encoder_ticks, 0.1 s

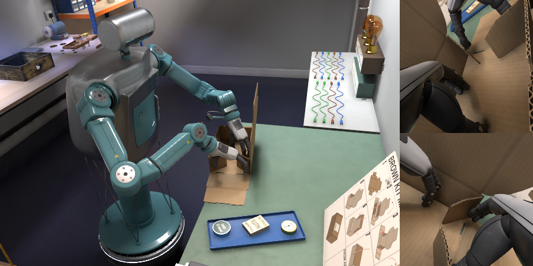R joints 60 40 -58 114 35 -72 65, 547 -117 796, -1 26 -97, 100 4 0, 96, tips 10 -11 123, 18 105 124, 4 107 125. L joints 58 17 -52 98 37 -75 16, 553 14 777, 1 0 -100, -75 66 0, 67, tips 14 -6 125, 21 -87 125, 4 -90 125. Torso joints 193. Base. Camera 809 -1097 1582, -30 80 -52, 95 31 -8
2734,2504,1384,3346,2449,1226,2792,96,10,-11,123,18,105,124,4,107,125,2709,2243,1453,3158,2465,1197,2226,67,14,-6,125,21,-87,125,4,-90,125,193,0,0,2048

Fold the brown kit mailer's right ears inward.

2762,2440,1342,3335,2408,1168,2824,96,18,-12,123,21,106,124,5,106,125,2700,2242,1447,3142,2465,1209,2219,53,15,-18,124,21,-79,125,4,-86,125,193,0,0,2048
